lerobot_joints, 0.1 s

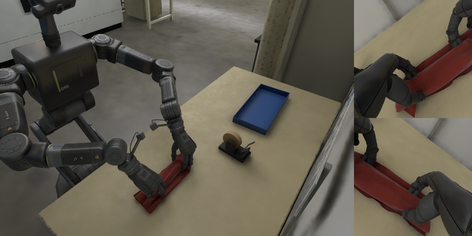R joints 82 26 -81 72 57 -53 48, 667 -83 823, -1 17 -98, 99 13 2, 39, tips 16 16 125, 24 70 125, 8 69 127, -10 43 56, -22 42 51. L joints 81 23 -78 71 55 -55 47, 667 67 824, -1 -17 -98, -99 14 -2, 38, tips 18 -12 125, 24 -67 126, 7 -65 127, -10 -43 56, -22 -42 51. Torso joints 223. Base. Camera 1045 -429 1592, -48 60 -64, 78 63 0
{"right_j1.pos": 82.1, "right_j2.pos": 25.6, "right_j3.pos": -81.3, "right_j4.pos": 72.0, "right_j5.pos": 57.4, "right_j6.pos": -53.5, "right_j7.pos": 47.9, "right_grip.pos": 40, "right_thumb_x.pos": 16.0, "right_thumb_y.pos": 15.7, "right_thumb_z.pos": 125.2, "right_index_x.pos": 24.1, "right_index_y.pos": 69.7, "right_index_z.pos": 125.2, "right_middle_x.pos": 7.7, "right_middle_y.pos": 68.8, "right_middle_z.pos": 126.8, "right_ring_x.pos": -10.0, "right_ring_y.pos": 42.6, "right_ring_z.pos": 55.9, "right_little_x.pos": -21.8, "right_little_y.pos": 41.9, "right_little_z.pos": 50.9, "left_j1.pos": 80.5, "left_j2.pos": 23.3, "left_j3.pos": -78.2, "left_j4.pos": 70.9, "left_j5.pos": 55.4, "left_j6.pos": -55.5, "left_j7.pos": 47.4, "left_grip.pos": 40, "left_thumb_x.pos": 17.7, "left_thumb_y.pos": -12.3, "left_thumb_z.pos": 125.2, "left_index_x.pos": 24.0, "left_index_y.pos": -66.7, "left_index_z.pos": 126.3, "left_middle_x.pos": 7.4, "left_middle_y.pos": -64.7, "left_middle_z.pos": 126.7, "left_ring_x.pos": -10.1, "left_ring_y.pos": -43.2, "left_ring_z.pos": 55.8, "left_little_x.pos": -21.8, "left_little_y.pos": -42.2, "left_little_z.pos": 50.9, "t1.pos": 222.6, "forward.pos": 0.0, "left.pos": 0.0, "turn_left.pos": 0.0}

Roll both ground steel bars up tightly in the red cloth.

{"right_j1.pos": 81.0, "right_j2.pos": 28.7, "right_j3.pos": -81.5, "right_j4.pos": 79.2, "right_j5.pos": 54.5, "right_j6.pos": -55.0, "right_j7.pos": 52.2, "right_grip.pos": 25, "right_thumb_x.pos": 19.4, "right_thumb_y.pos": 62.6, "right_thumb_z.pos": 108.1, "right_index_x.pos": 21.7, "right_index_y.pos": 49.9, "right_index_z.pos": 119.1, "right_middle_x.pos": 5.4, "right_middle_y.pos": 45.5, "right_middle_z.pos": 116.5, "right_ring_x.pos": -10.2, "right_ring_y.pos": 42.1, "right_ring_z.pos": 56.3, "right_little_x.pos": -21.5, "right_little_y.pos": 41.9, "right_little_z.pos": 50.8, "left_j1.pos": 79.3, "left_j2.pos": 26.3, "left_j3.pos": -78.3, "left_j4.pos": 78.1, "left_j5.pos": 52.9, "left_j6.pos": -57.1, "left_j7.pos": 51.5, "left_grip.pos": 25, "left_thumb_x.pos": 19.6, "left_thumb_y.pos": -61.9, "left_thumb_z.pos": 108.2, "left_index_x.pos": 20.9, "left_index_y.pos": -43.9, "left_index_z.pos": 118.1, "left_middle_x.pos": 5.1, "left_middle_y.pos": -41.6, "left_middle_z.pos": 115.4, "left_ring_x.pos": -10.3, "left_ring_y.pos": -43.5, "left_ring_z.pos": 55.6, "left_little_x.pos": -21.2, "left_little_y.pos": -41.5, "left_little_z.pos": 51.5, "t1.pos": 222.8, "forward.pos": 0.1, "left.pos": 0.0, "turn_left.pos": 0.0}
